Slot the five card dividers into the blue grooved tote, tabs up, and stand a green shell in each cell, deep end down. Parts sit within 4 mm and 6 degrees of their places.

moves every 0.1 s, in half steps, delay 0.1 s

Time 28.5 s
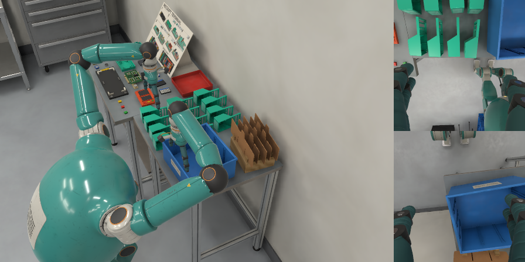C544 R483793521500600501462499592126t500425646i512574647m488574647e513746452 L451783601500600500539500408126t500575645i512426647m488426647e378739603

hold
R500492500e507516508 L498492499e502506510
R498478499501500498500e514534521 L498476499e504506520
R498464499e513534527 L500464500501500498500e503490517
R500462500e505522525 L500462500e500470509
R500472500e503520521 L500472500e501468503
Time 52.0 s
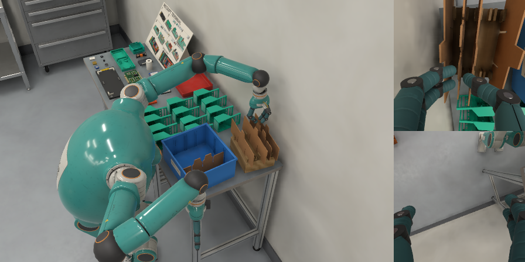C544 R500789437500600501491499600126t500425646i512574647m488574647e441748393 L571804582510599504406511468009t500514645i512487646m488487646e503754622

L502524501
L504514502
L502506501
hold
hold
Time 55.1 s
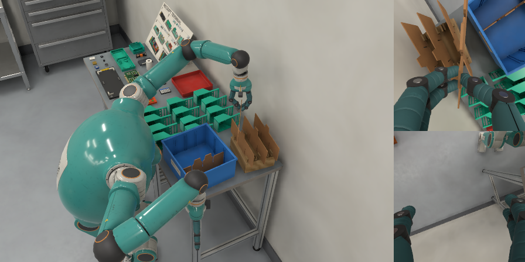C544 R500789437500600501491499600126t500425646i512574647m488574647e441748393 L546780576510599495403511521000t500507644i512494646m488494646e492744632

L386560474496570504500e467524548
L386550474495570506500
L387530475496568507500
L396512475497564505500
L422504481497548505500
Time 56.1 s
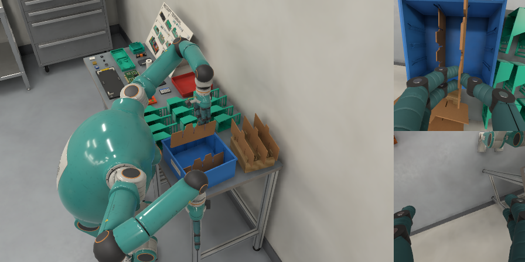C544 R500789437500600501491499600126t500425646i512574647m488574647e441748393 L506792567497599488451508587000t500507644i512494646m488494646e483749644

L500502500
L499508502498500499500
L498516504496500498500
L500522504496498498500
L501524503
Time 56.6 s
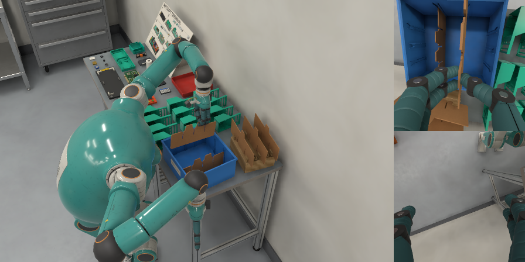C544 R500789437500600501491499600126t500425646i512574647m488574647e441748393 L506794568498599487451510586000t500507644i512494646m488494646e482750645

L503518504
L505510503
L504506502502500496500
L500506500503500495500
L496510496504500491500
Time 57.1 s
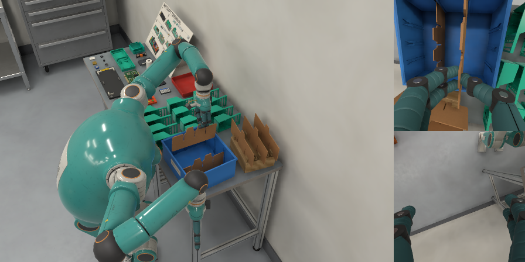C544 R500789437500600501491499600126t500425646i512574647m488574647e441748393 L506798568499599487450511586000t500507644i512494646m488494646e481752646

L492514494505500489500
L491518496504500491500e500492496
L493524496503500495500
L495536497
L496548498
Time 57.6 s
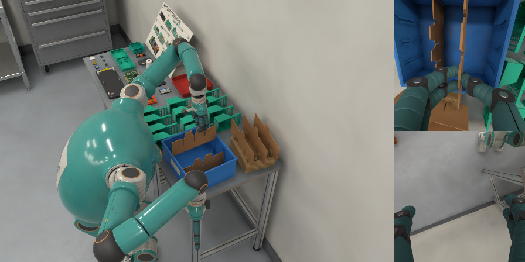C544 R500789437500600501491499600126t500425646i512574647m488574647e441748393 L505803567506599491451511586000t500507644i512494646m488494646e482751646

L498558499
L500566500
L500568500
L500562500
L500550500
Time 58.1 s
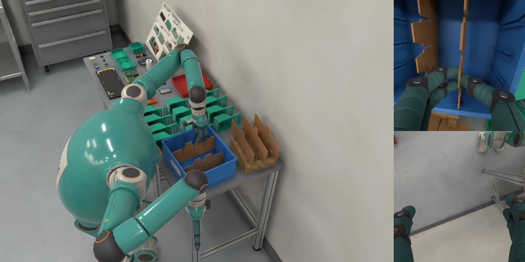C544 R500789437500600501491499600126t500425646i512574647m488574647e441748393 L505820567506599490451511587000t500507644i512494646m488494646e484758646

L500536500
L500522500
L500510500
L500504500
L500504500502500501500
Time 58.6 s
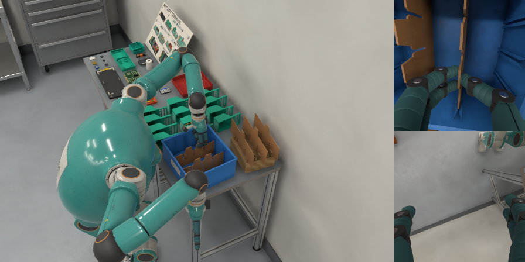C544 R500789437500600501491499600126t500425646i512574647m488574647e441748393 L505827567506599490451512587000t500507644i512494646m488494646e485763646

hold
Lt500475485
Lt500481490i500516492m500516492
Lt500493497i500506498m500506498
Lt500501500i500499500m500499500
Lt500502500i500498500m500498500
Lt500503500i500497500m500497500
Li500497500m500497500
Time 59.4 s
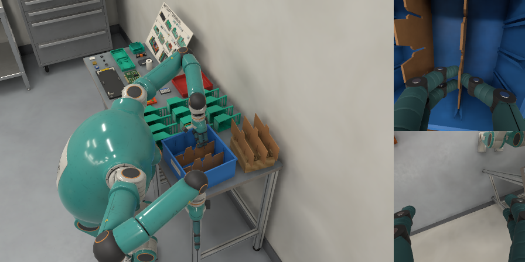C544 R500789437500600501491499600126t500425646i512574647m488574647e441748393 L505827567506599491451511587000t500509645i512492646m488492646e486763646

Lt500502500
Li500498500m500497500
Lt500502500i500498500
Li500498500m500498500
L500498500
L500486500t500501500
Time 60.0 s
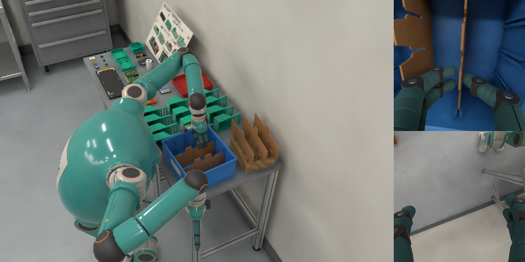C544 R500789437500600501491499600126t500425646i512574647m488574647e441748393 L505827567506599491451511587008t500513645i512488646m488488646e486763646

L502472501t500501501
Re502500501 L506450501500494500500e492468498
L513430500500488500500
L532416498500472500500
L552410499500454500500
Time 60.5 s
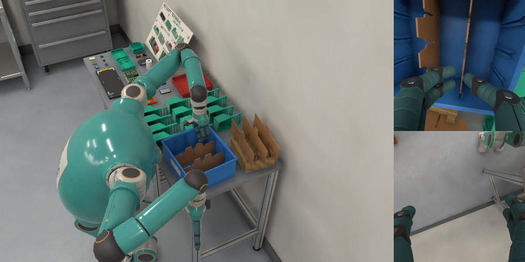C544 R500789437500600501491499600126t500425646i512574647m488574647e441748393 L507814567507599491445511583010t500514646i512487646m488487646e484757646

L567418500500440500500
L576430500500432500500
L579456499502428501500e525474463
L580480500502428501500e527484464
L580494500501428498500e527490464
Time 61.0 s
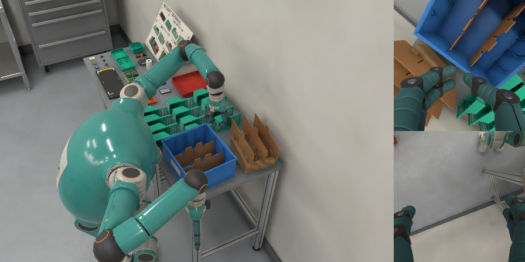C544 R500789437500600501491499600126t500425646i512574647m488574647e441748393 L526796567509599496408510538010t500514646i512487646m488487646e489749639

L580500500501428498500
L576500500501430498500
L570502499501438498500
L552500499501454498500
L531500500501472498500
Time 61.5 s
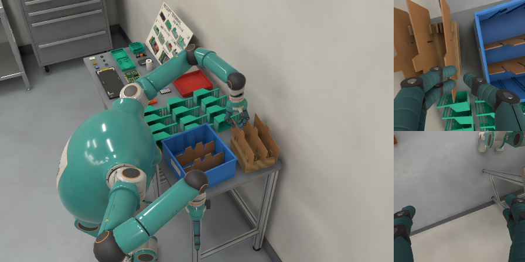C544 R500789437500600501491499600126t500425646i512574647m488574647e441748393 L546796567510599502403511477010t500514646i512487646m488487646e497748628

L513500500500486500500
L504500500500496500500
L500500500
hold
hold
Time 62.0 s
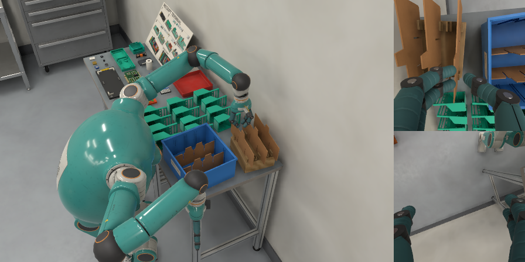C544 R500789437500600501491499600126t500425646i512574647m488574647e441748393 L549796567510599504406511468010t500514646i512487646m488487646e498748626

hold
L504510502
L506522501
L512534504
L513540505499502502500
L510538503
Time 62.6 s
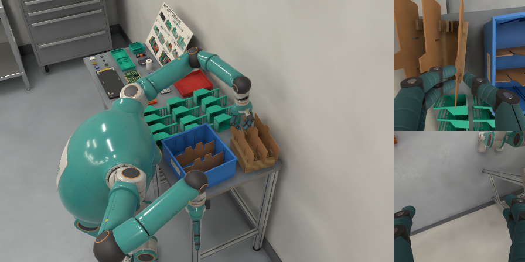C544 R500789437500600501491499600126t500425646i512574647m488574647e441748393 L551801568510599503406510468010t500514646i512487646m488487646e499750626

L506530501
L504528502e502506501
L504528502
L502522501
L500518500
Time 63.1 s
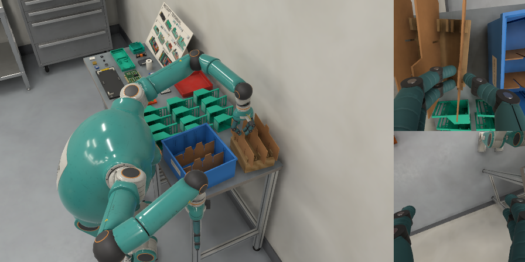C544 R500789437500600501491499600126t500425646i512574647m488574647e441748393 L553810568509600503406510469010t500514646i512487646m488487646e500754626

hold
hold
hold
L502500501t500495500i500504500m500505500
hold
Lt500495500i500504500
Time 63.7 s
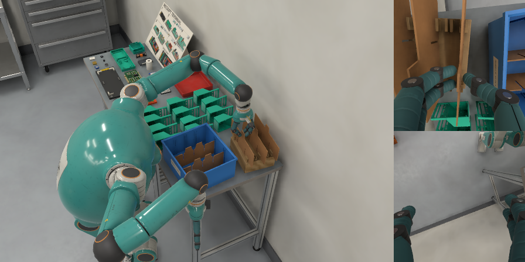C544 R500789437500600501491499600126t500425646i512574647m488574647e441748393 L553811568509600503406510469006t500512646i512489646m488489647e500755626

Lt500495500i500504500m500505500
L500492500t500497500i500504500m500505500
L500480500t500499499i500499500m500501499
L500460500t500488494i500507496m500508496
L498436499500502500500t500478487i500515492m500516491
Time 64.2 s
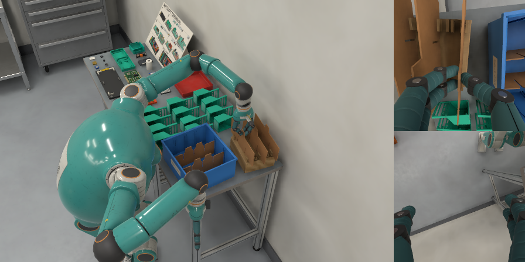C544 R500789437500600501491499600126t500425646i512574647m488574647e441748393 L553808568509600503406510469001t500510646i512491647m488492647e500754626

L491426496500512500500t500472482i500521489m500522488
L481434493500528500500
L470456489498542499500i500521489e487480509
L462480487497556501500t500475484e485490517
L454494486497564501500e487502521
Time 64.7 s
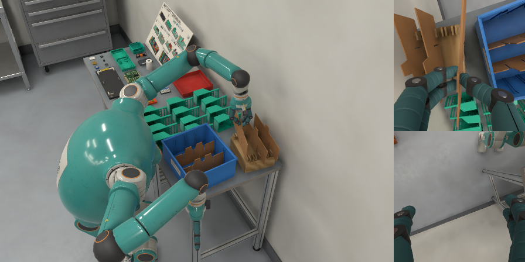C544 R500789437500600501491499600126t500425646i512574647m488574647e441748393 L548793567510599500401510492000t500507644i512493646m488493646e498748626

L454498486497566501500e488502519
L454500484496566503500
L454500484498564504500
L453500483499564502500
L454500486497566501500
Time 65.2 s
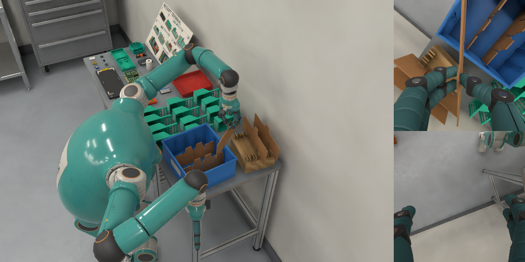C544 R500789437500600501491499600126t500425646i512574647m488574647e441748393 L535793562507600494414509551000t500507644i512493646m488493646e495749631

L454500486498566504500
L454500484498566504500
L455500482499566502500e501500498
L454500484499566502500
L453500483498566504500
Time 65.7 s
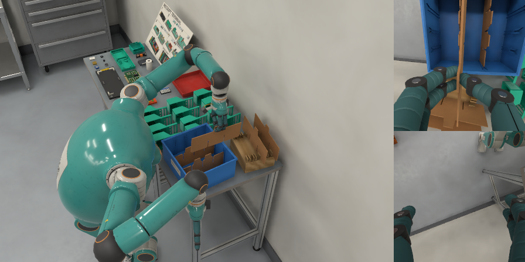C544 R500789437500600501491499600126t500425646i512574647m488574647e441748393 L522793558501600491460508591000t500507644i512493646m488493646e495750632

L453500483500566504500
L454500484501566503500
L455500482499566502500
L455500482499566502500e513504484
L454500484501566503500e513498479
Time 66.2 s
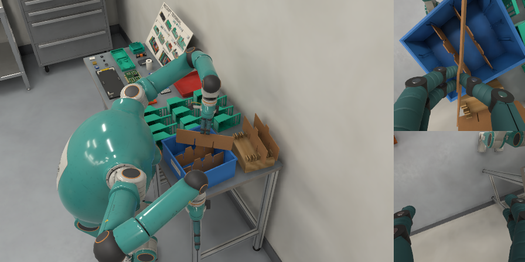C544 R500789437500600501491499600126t500425646i512574647m488574647e441748393 L509793553493600494521508598000t500507644i512493646m488493646e498753629

L454498484502566501500
L454500481502566501500
L455500482501564503500
L457500483501560503500e516500468
L464498487500550500500e504480479
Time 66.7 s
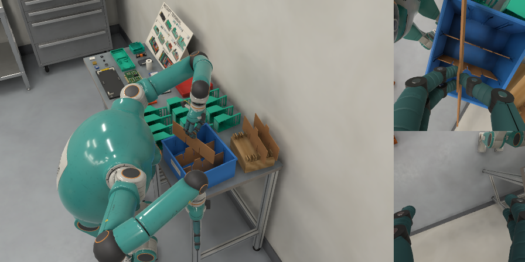C544 R500789437500600501491499600126t500425646i512574647m488574647e441748393 L496793548491600501573507568000t500507644i512493646m488493646e502753622

L476498490500534500500e499478488
L487500495501518503500e500490496
L495500497499508502500
hold
L500500500
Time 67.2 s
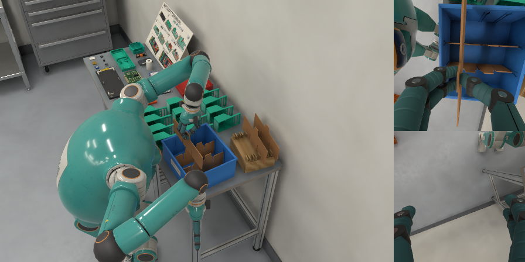C544 R500789437500600501491499600126t500425646i512574647m488574647e441748393 L492793547491600503587507549000t500507644i512493646m488493646e503750619

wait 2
L500504500
L500506500499500502500
L497506501497502501500t500476486m500522488
L499508502497502501500
L500510500
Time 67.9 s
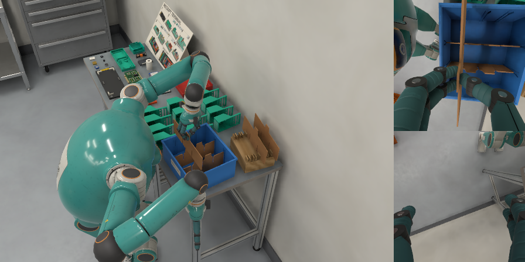C544 R500789437500600501491499600126t500425646i512574647m488574647e441748393 L491794547490600502587508549000t500507644i512493646m488493646e503751620

L500516500
L500522500
L501522498
L503514495
L503508495498500499500
